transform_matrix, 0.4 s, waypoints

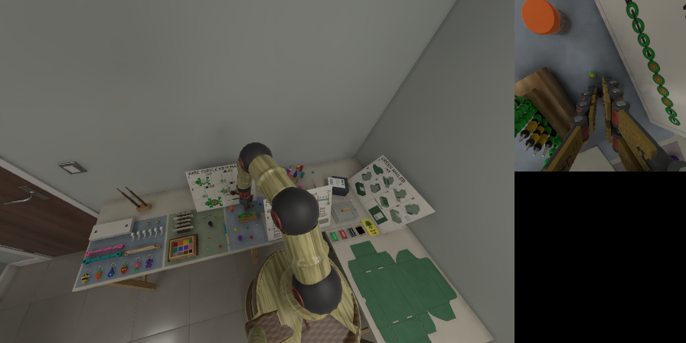R 570 60 19, 0 -1 -100, 85 -53 0, 7. Base. Camera 51 168 1108, 58 -21 -79, -33 -94 0
matrix: 0.531 0.847 0.001 0.570 0.847 -0.531 -0.007 0.060 -0.005 0.005 -1.000 0.019; gripper: 0.007
base: 0.000 0.000 0.000

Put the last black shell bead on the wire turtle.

matrix: 0.470 0.883 -0.005 0.561 0.883 -0.470 0.000 0.061 -0.002 -0.004 -1.000 0.055; gripper: 0.005
